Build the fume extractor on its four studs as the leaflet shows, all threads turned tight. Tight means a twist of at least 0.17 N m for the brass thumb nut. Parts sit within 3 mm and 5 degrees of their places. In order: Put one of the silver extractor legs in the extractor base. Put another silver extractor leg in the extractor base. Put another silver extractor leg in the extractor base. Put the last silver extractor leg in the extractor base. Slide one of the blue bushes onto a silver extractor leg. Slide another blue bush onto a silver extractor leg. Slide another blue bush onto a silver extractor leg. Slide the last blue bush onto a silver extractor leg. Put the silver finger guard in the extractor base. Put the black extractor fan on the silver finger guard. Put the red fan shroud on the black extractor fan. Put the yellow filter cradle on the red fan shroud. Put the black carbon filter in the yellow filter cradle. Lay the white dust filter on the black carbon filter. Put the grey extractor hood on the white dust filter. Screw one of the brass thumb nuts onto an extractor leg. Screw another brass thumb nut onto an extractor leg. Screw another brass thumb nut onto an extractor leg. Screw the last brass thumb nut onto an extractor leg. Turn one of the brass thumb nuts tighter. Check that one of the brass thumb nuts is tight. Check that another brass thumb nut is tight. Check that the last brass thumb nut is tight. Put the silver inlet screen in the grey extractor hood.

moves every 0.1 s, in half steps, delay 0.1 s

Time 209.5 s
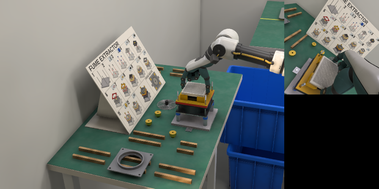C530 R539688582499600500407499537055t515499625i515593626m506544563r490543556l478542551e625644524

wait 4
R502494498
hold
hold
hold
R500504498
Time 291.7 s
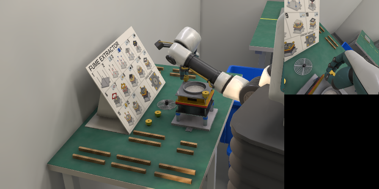C530 R531684600500600500517500599000t526545619i523554623m505561624r490543556l478542551e581661521

hold
Rt492510496i498489496m500489495
Rt493510496i498488496m499488495
R504490489t492502499i499493497m499493496r500499502l500499501
R504482489t491486504i500505499m500503499r500499504l501497503
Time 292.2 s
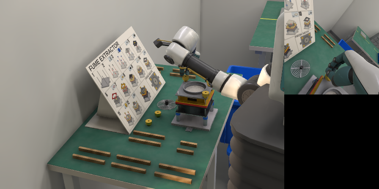C530 R531683600500600501519499598000t527550618i524556625m506559625r490543556l478542551e580661521

R504476489t489474506i501513500m500511500r500498508l501498507
R503478491t490474506i501514501m500514502l501499505
Ri500511501r500500504l500500503
Rm500504501r500500502l500500502
R498498500r500500502
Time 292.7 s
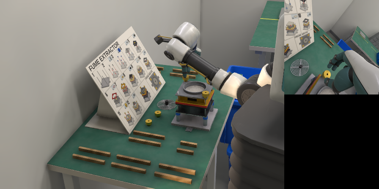C530 R532679599500600500519500598032t516524625i524570625m506572625r490541564l478539557e579660521

hold
Rl501500501
R491492495500492500500t500498500i500502500m500502500
R471488497500476500500
R451490497500458500500i500502500
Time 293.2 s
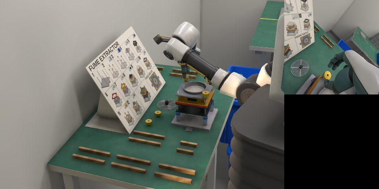C530 R530679599500600500515500599035t515522625i524572625m506572626r490541565l479539559e578659522

R440506494500446500500
R439518490502440502500t500499500
R441526486502436502500
R446532481500436502500
R451536478500438500500
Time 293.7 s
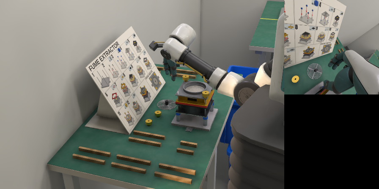C530 R515683598500600500466500594038t515521625i524573625m506574626r490541566l479539559e577659521

R457536475500438500500
R459538473500438502500
R462540470500436502500
R468538467500438502500
R472536466500438500500
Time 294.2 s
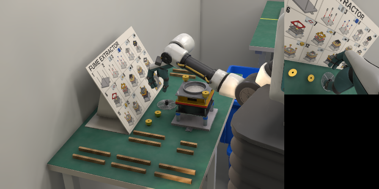C530 R504693592500600500421500561038t515520625i524573625m506574626r490541566l479539559e579659523

R473536464500438500500
R477536463500436500500
R479534461500438502500
R481532461500438502500
R484530458498438500500
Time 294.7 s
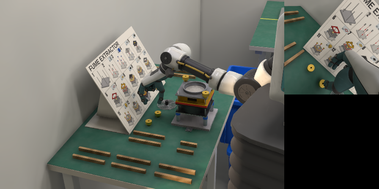C530 R498703583500600500401500510038t515520625i524573625m506574626r490541566l479539559e577657527

R486528458500438500500
R486530456500438500500
R489524463500450500500
R496510478500472500500
hold
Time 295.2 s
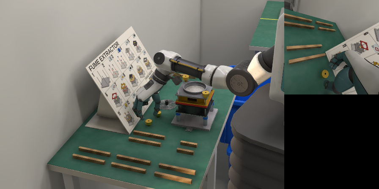C530 R494711573500600500408500461038t515520625i524573625m506574626r490541566l479539559e572651532

R502496498
hold
hold
R500504500
R502514500
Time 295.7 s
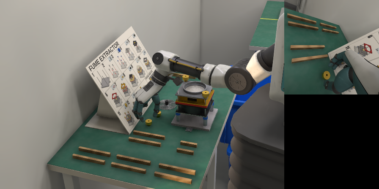C530 R494712573500600500408500460038t515520625i524573625m506574626r490541566l479539559e572651532

R502518500
R502516498500500502500
R500510498
R500508498
R500502498
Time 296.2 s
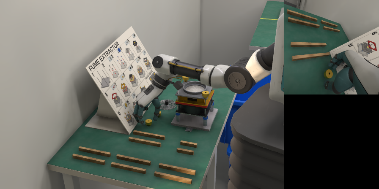C530 R494716573500600500408500460038t515520625i524573625m506574626r490541566l479539559e571650533

hold
hold
Rt500506500i500495500m500494500
hold
Ri500495500m500494500
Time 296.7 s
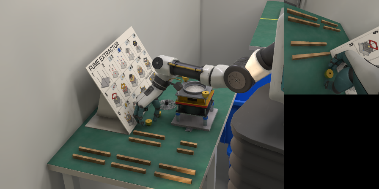C530 R494716574499600500408500460029t515525625i524569625m506569626r490541566l479539559e571650533

Rt500505500i500495500m500494500
Rt500504500i500495500m500494500
Rt500505500i500495500m500494500
Rt500505500i500495500m500494500
Rt500500499i500495500m500499499
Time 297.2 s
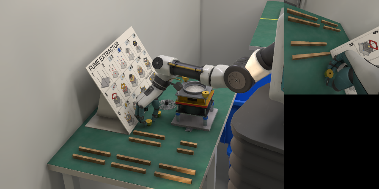C530 R494716574499600500408500460019t515529625i524563626m506563626r490541566l479539559e571650533

Rt500504499i500499500m500497499
Rt501511497i499497499m500495498r500500499l500500499
Rt501518495i499495498m500492497r500500497l500500497
Rt501515496i499495498m500493497
R502494498m499492497r500500497
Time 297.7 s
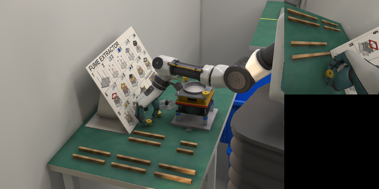C530 R494717574499600500408500460017t515530624i524562625m507562626r490541563l479539557e571650533

R502490498r500500497l501501498
R500484498l501501498
R499478496
R499474496r500501497l500500498
R501472496
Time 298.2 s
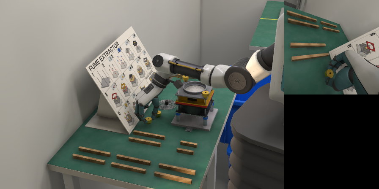C530 R494713573499600500408500460017t515530624i524562625m506562626r490541560l479540554e572651532

R502476498
Rr500501498l500501498
R502494498t501515496i499494498m500492496r500501498
Rt501517495i499493498m500491496
Rt501518495i498492498m500490496r499501499l500501499
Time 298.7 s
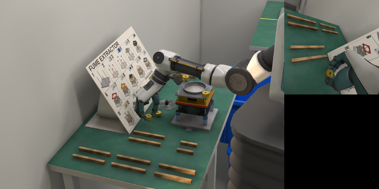C530 R494710573499600500408500460017t516530624i524562625m506562626r490542557l478541551e572652532

R502494498
R507480503
R516462509t501518494i499492497
R528440519
R537422524t500515495i499493497m500491496
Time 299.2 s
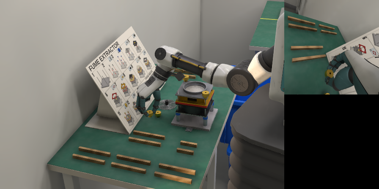C530 R497704576499600500408500460016t515530625i524562625m506562626r489543556l478542551e575653533

R545408527500500502500t501517495m500490496
R552408527i499492498
R556412529t501518494
R561416526
R571426522498500502500
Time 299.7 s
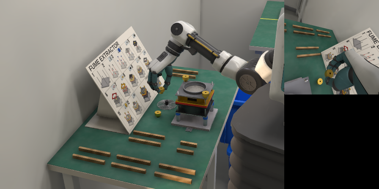C530 R513680584498600501408498460016t515530624i524562625m507562626r489543556l478542551e585655540

R583436520
R595452518
R600470515500500500500
R603488510500500502500
R605500508
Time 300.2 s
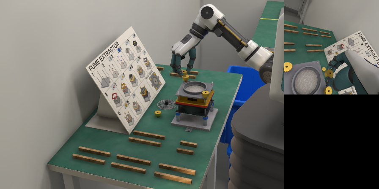C530 R535672588496600501408497460016t515530624i524562625m507562626r489543556l478542551e612656552

R603510508
R597514507498500502500
R574524503
R545530500
R518522499
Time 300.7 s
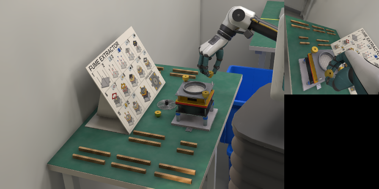C530 R556677590495600501408495460016t515530624i524562625m507562626r489543556l478542551e644645558

R504508499t501512496i499495498m499492496
hold
hold
Rt502513497m499493497
hold
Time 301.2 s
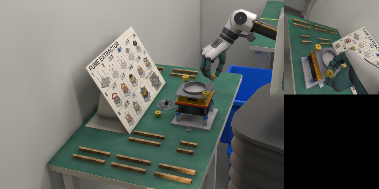C530 R557679590495600500408495460017t515530624i524561625m506562625r489543556l478542551e645645558

hold
R498498498
R496500499498498498500
R496502499
R496502499498500500500
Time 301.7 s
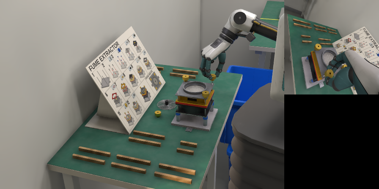C530 R557679590495600499409495460017t516530625i524562625m506562625r489543556l478542551e644646558

R498504498
R500504498
R500506498
R500508498
Rt500513497
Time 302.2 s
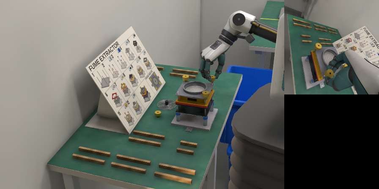C530 R556681590495600499409495460017t516530625i524561625m506561625r489543556l478542551e643647557

Rt500515496i498494499m500492498
Rt500517495i498493498m500492497
Rt501518494m500491496
Rm500490496
hold
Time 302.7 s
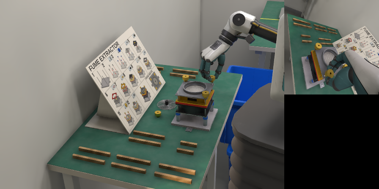C530 R556681590495600499409495460016t515531624i523562625m506562626r489543556l478542551e643647557

R499498496
R499494496
R500492498
R500490498t500512497i499494498m500492497
hold
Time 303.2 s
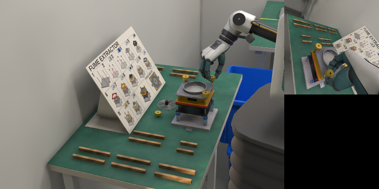C530 R557680590495600499409495460016t515531624i524562625m506562626r489543556l478542551e644646558

hold
Ri499495499
hold
hold
R499496496502500502500
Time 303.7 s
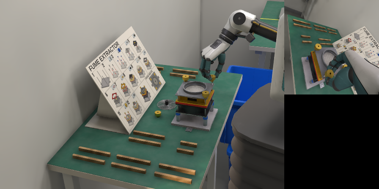C530 R557680590495600499409495460017t515530625i523562625m506562626r489543556l478542551e644646558

R499496496505500503500
R499500496504500501500
R499502496
R499506496
R500508498
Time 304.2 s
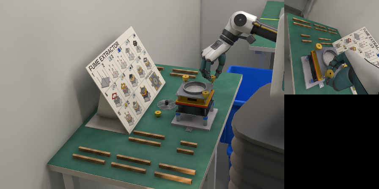C530 R557681589494600501409495460017t515530625i523562625m506562626r489543556l478542551e645646557

hold
hold
hold
R498500498
R498504498
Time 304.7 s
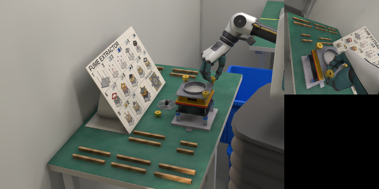C530 R557682589494600501409495460017t515530625i523562625m506562626r489543556l478542551e645647557

R500504498
R499504496500506500500
R497502496500540500500
R497500496500576500500t501515496i499494498
R497498496500594500500t502517495i499494498m500491497
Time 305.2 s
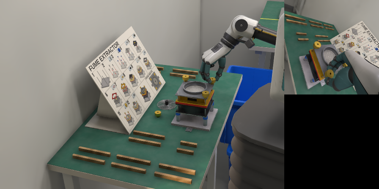C530 R557683590495600502401495485017t514530625i523561625m506562626r489543556l478542551e649648553

R497498496500596502500t502518494i499493497m500490496
R495500497502596502500
R496498499502596500500
R496498499500598500500t503518495
R496498499500600500500
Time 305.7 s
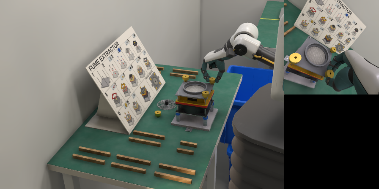C530 R557683589498600506429494570016t514530624i524561625m506562626r489543556l478542551e636666528

R496498499500600498500
R496498499500604498500
R496498501500608498500
R496498501502612498500
R498498500502610498500
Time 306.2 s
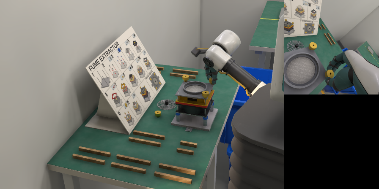C530 R556683590503600504505496600016t514530624i524561625m506562626r489543556l478542551e602671510

R498498500502610498500
R498498500500604500500t504518494
R498498498500568500500
hold
hold
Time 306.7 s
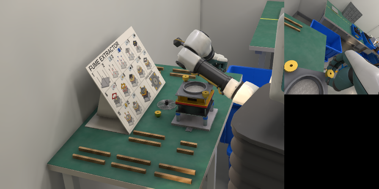C530 R556683590505600501567495574016t514530624i524561625m506562626r489543556l478542551e588665516

hold
Rt502509498i499496499m500494498
Rt499500500i500499500m500499500
Rt499498500i500502500m500502500
Rt500496500i500504500m500504500
Rt501490500i500511500m500512499r500499502l500499501
Rt501489499i500512500m500513498r500498504l500500503
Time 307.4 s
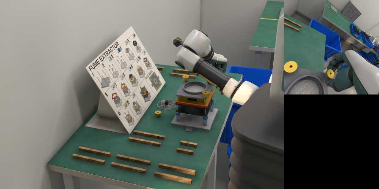C530 R556683590505600501567495574023t513527624i524564625m506566626r489543556l478542551e588665516

Rt501493500i500508500m500508499r500499503l500499504
Rm500502500r500499506l501498506
Rr500499506l501498505
Rt501500500m500499500l501498503
R500496500500488502500m500499500l500500502
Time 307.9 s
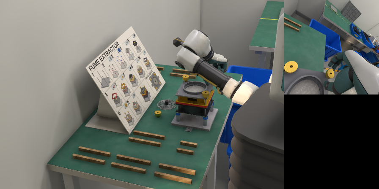C530 R556683590505600501567495574041t514519624i524574625m506575625r490540565l479539558e588665516

R500496500497466509500r500500501
R501496508497458509500l500500501
R502494524503468504500
R500496536506478499500
R501498538504482499500
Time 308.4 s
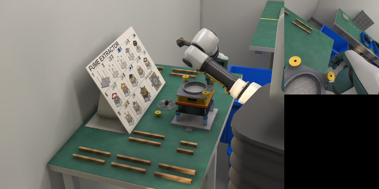C530 R556683593501600502547498588041t515518624i524574625m506575625r490540566l478539559e594667517

R506498533502484500500
R517496525502484500500t499507500
R523496516502484500500t497508500
R527498501500484500500t495508499
R524498486500484500500t493505499
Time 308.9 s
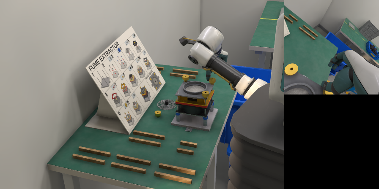C530 R559683601501600503532497595037t520522624i524574625m506575625r490540566l478539559e602668522

R516498473500482500500t492501499
R502498467500482500500t493497500
R491500463500484498500t495494501
R482500467500484500500t498492502
R473500474500484500500t502490502
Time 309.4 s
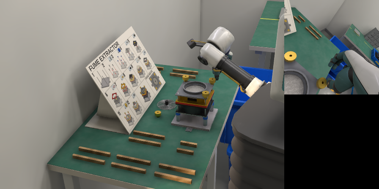C530 R561683595501600504519496598032t509527623i524574625m506575625r490540566l478539559e605670516

R470498489500484500500t505491501
R468498504500484500500t507493501
R473498517500484500500t508498500
R482498525500484500500
R495498529500484500500t504504500
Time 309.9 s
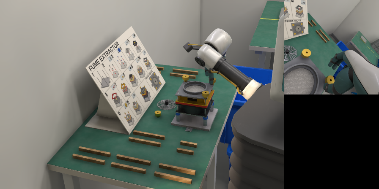C530 R554683595501600504504496600046t515513625i524574625m506574625r490540566l478539559e603670517

R503496530500484502500t501506500
R512496522500484500500t499509500
R520496511500484500500t495509499
R524498496502484500500t493507499
R523498482502482500500t491503499
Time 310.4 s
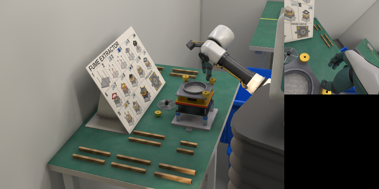C530 R555683601499600503490497599037t521522624i524574625m506574625r490540566l478539559e611669523

R517498471500482500500t492499500
R508500462500484500500t493494501
R497500460500484500500t496490501
R486500464498484500500t500488502
R475500476498484500500t504488502
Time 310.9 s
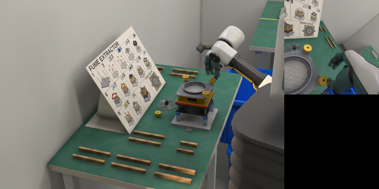C530 R558683595499600504475496597034t508525623i524574625m506574625r490540566l478539559e615671518

R468498489500484500500t507492501
R468498504500484500500t508497501
R473498517500482500500t506500500
R481498520500486500500t504503500
Rt501506500
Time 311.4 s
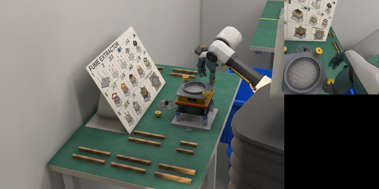C530 R551683595499600503461496592049t517510625i524574625m506574625r490540566l478539559e612670521

Rt499509500
Rt497510500
Rt496509499
Rt496508499
R501498506500496500500t495507499
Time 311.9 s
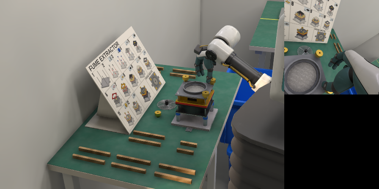C530 R550683595498600503459496591041t518518625i524574625m506574625r490540566l478539559e612670521

R501498518500490500500
R506498523500486500500t494504499
R513498518500484500500
R521498504500482500500t496499499
R523496490502482500500t501496500
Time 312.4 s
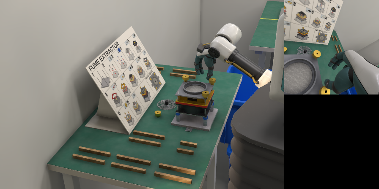C530 R552683600498600503450497587035t513524624i524574625m506574625r490540566l478539559e620668529

R520496476502484500500t502496501
R514496467500484500500t503495501
R506498462498484500500t503492502
R497500462498484500500t505490502
R484498468500484500500t508491502
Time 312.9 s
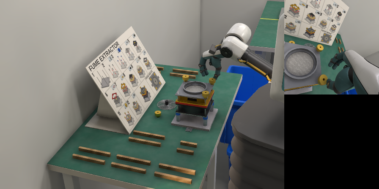C530 R556683594498600503437496577040t510519624i524574625m506574625r490540566l478539559e629668527

R472498479500484500500t508496501
R467496496500484500500t503500500
R467498508500484500500t499503499
R473498517500484500500t498504499
R480498524500484500500t497506499
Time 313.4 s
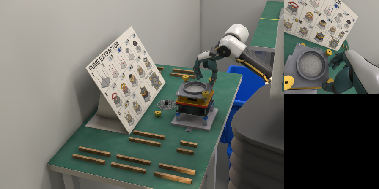C530 R549683592497600503427496568046t518513625i524574625m506574625r490540566l478539559e623668528

R492498526500484500500t496508499
R504498524500484500500t493507499
R519498515500482500500t492504499
R527498503500482500500t492500500
R529498489500484500500t496498500
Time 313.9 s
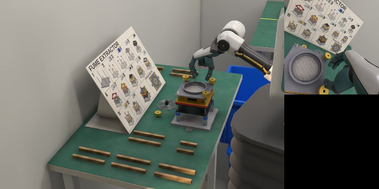C530 R549683597497600502418497557035t514525623i524574625m506574625r490540566l478539559e631664538

R526498477500484500500t498495501
R519496470500484500500t500495501
R508496466500484500500t502493501
R494496468500484500500t505494501
R483498473500484500500t507496501
